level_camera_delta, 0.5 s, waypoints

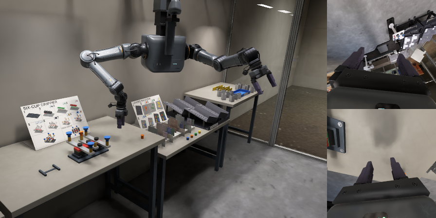R -269 684 1680, 0 100 0, 19 1 98, 50. L 591 301 1378, 50 83 -27, 83 -36 42, 94. Base. Camera 1658, 2 31 95, 100 -5 0

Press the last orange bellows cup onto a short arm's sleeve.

R642569559500496500500 B500500500
